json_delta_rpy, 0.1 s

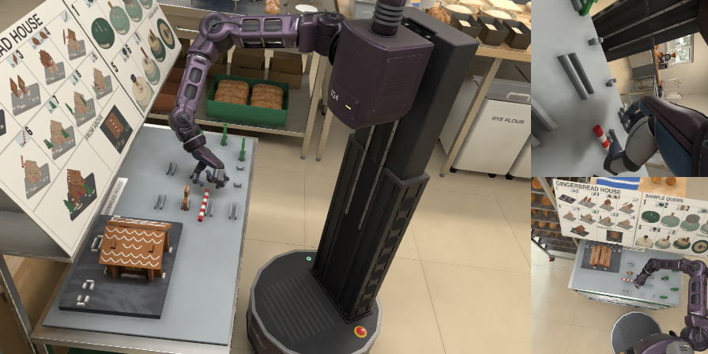R 430 -95 42, 28 44 -85, -86 51 -2, 20, tips 13 16 91, 14 62 91, 5 36 62, -8 34 56, -18 33 50. Base. Camera 789 755 855, -41 -66 -63, -89 45 11

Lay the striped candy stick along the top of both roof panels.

{"arm": {"position": {"x": 0.3, "y": 0.1, "z": -0.2}}}
